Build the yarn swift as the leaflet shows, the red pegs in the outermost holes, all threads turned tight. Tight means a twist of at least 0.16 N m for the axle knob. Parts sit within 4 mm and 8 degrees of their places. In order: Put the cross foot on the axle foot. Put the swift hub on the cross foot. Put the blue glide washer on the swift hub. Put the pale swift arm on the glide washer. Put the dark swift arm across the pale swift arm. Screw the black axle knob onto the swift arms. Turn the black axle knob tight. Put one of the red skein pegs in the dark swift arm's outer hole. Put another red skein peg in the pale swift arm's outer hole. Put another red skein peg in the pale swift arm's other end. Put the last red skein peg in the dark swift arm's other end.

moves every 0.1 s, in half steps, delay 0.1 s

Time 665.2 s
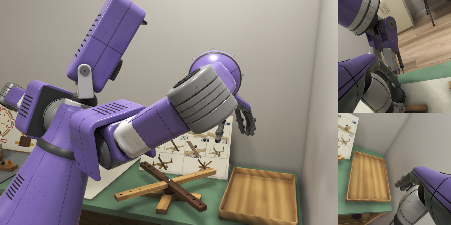C515 R544576488500600500576500565096t515488623i521606624m504606625r487607622e513529397 L390663578500600500492500600030t515479624i524434625m506435626r490460566e348567574

Lt503468490i498514496m500513495r500500497
Lr500500497
L501496498500500500500t506468489i498513496m499513495r500500497
L501484498r500500497
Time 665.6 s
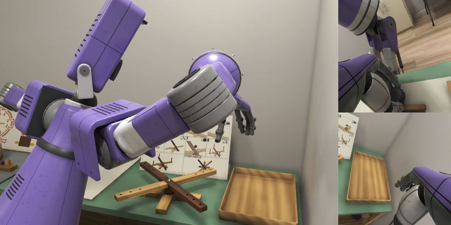C515 R544576488500600500576500565096t515488623i521606624m504606625r487607622e513529397 L390663579500600500492500600024t511476624i524438624m507436624r490460563e347567573

L514466497500492500500t508469489r500500497
L541448494502474501500t505477493i498510497m499511496r500499497
L573446489502456501500t504480494i498510497m500510496
L599462486503444499500t504479494i498511497m500511496r500499498
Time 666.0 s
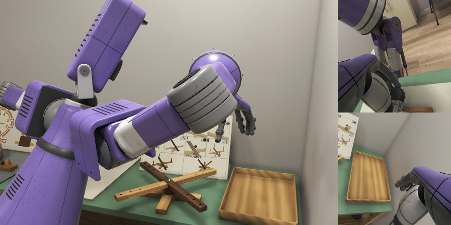C515 R544575488500600500576500565096t515488623i521606624m504606625r487607622e513529397 L394657578499600501484499599023t514474624i524436625m506435625r490459559e346565571

L619476482501436498500t504476493i498513496m500512495r500499498e508512510
L627484481501432498500t503473491i498514495m499514494
L623486483500432500500t503471490i498515495r500499499
L623486483500432500500
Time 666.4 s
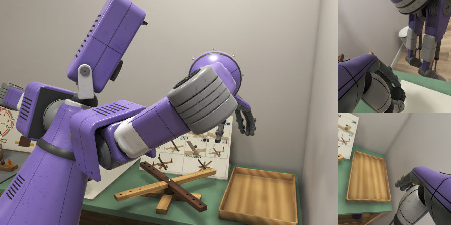C515 R544576488500600500576500565096t515488623i521606624m504606625r487607622e513529397 L417651575498600502444497583023t515474624i524436625m506435625r490458556e347567573

L622488482501434498500
L615486482503438499500
L609484483503442499500
L608484484501442498500
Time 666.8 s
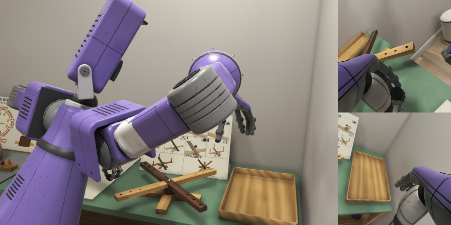C515 R544575488500600500576500565096t515488623i521606624m504606625r487607622e513529397 L438648572497600501415496553023t514474624i524437625m506435625r490457556e355570581

L604484486501444498500
L610480488503440499500
L619476489503436499500
L626470490501432498500e644538541
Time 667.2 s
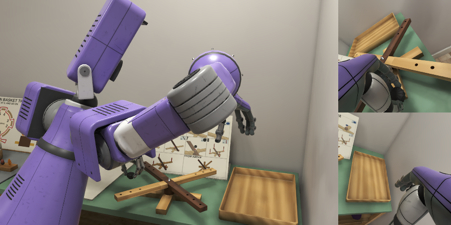C515 R544575488500600500576500565096t515488623i521606624m504606625r487607622e513529397 L463644569495600500401495509023t514474624i524437625m506435625r490457556e372577590

L625468491503432499500
L615476492503438499500
L605486492503446499500
L574508495502460501500
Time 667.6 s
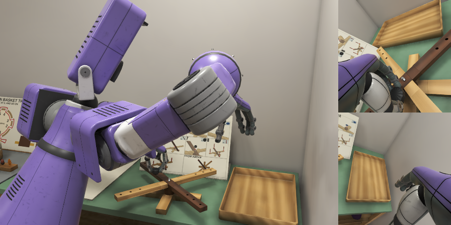C515 R544576488500600500576500565096t515488623i521606624m504606625r487607622e513529397 L486639567495600498406495467023t514474624i524437625m506435625r490457556e402584597

L541526497502474501500
L514530500
L503516499501496498500t504480495i497511497m500510496
Li497511496
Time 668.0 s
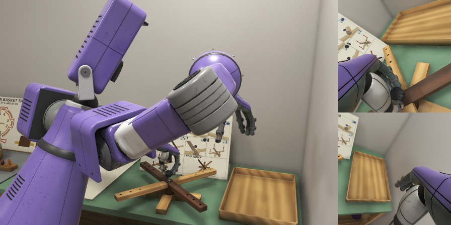C515 R544576488500600500576500565096t515488623i521606624m504606625r487607622e513529397 L499642566494600497417494444023t513474624i524437625m506435625r490457556e417589595

L500500500
hold
hold
hold
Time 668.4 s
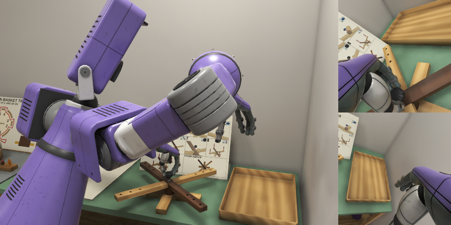C515 R544576488500600500576500565096t515488623i521606624m504606625r487607622e513529397 L499642566495600498418495444024t514475625i523437625m506436625r490457556e417590595

L502500504499500502500
L504502508
L503504507499500502500
L501506503
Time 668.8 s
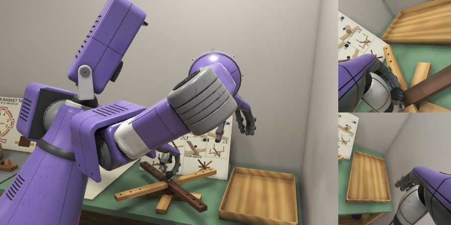C515 R544576488500600500576500565096t515488623i521606624m504606625r487607622e513529397 L499643567495600497418494444024t514475625i523437625m506436625r490457556e417590595

L500510500
L500512500
L500512500e500498500
L500510500t502479494i499510497m500509496
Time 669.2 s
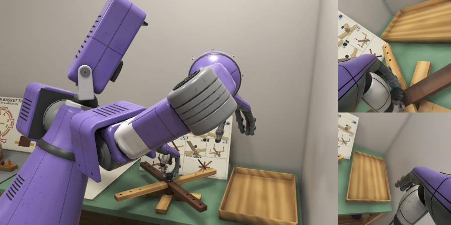C515 R544576488500600500576500565096t515488623i521606624m504606625r487607622e513529397 L499645567494600497418493444024t514475625i523437625m506436625r490457556e417590594

L500506500
hold
hold
L500500500500502500500
L500502500500508500500
